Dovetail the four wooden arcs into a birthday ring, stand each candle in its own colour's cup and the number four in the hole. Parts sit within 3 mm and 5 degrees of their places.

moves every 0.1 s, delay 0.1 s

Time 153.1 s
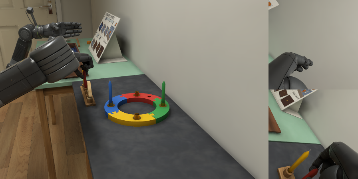C523 R445595518518594528548467581002t515534623i516559625m506544571r490540563l478540557e449547409 L425549551572491431431502428096t515512623i521394624m504394625r487393622l472396602e333622572

R501497500496500503500t501506499m500500497r500500497l501501498
R502495501494500504500m500500497l500501498e495492506
R501493501494500504500i501495499m500500497r500500497l500500498
R500488500t500506498i500494498m500500497l500500498
R499485499498500501500t500507498m500500497r500501497l500501498
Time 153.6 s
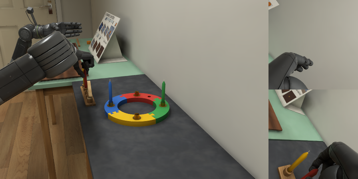C523 R446594519513597521550476583001t516535624i516559625m507544567r490540559l479540554e447545411 L425549551572491431431502428096t515512623i521394624m504394625r487393622l472396602e333622572

R500486498
R500489499i501494498m500501498l500501498
hold
Rt501507498m500501498r499501499
hold
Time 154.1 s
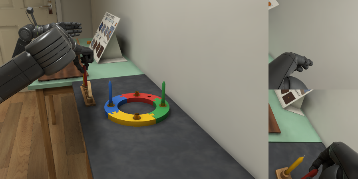C523 R446589519512597520550477584002t515535624i516558625m507545564r490541557l478542551e446543411 L425549551572491431431502428096t515512623i521394624m504394625r487393622l472396602e333622572

hold
R504498497r500502499
R511497495500501500500
R522496491500502501500
R533496488500503501500e504505488
